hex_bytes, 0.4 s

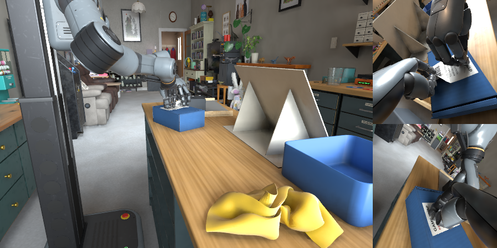R -88 205 1024, 1 98 19, 3 -19 98, 0, tips 15 46 121, 24 51 125, 6 50 124, -13 52 121. L -50 201 1115, -1 100 5, -79 -4 61, 17, tips 26 -71 104, 29 -104 124, 6 -106 122, -13 -40 66. Base. Camera 1096, 0 27 96, 100 1 0

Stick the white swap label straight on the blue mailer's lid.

800800800800800800FFF80080080080080080080080080080080080080C7FE81C86669B7F7DF38008008007F686281A80081481E800800800800800800
